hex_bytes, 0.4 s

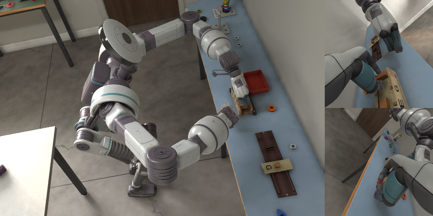R 130 1463 1096, 25 96 9, -4 -8 100, 0, tips 24 42 133, 27 71 135, 9 55 79. L 216 1440 1189, 26 97 -4, -23 10 97, 12, tips 21 -34 153, 23 -78 155, 9 -55 82. Base. Camera 1510, -12 76 64, 99 16 0

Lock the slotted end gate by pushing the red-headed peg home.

96AAD196B800800800FFF800800800800800800800800800800800800800800800E458077F2803800800800800800800800800800
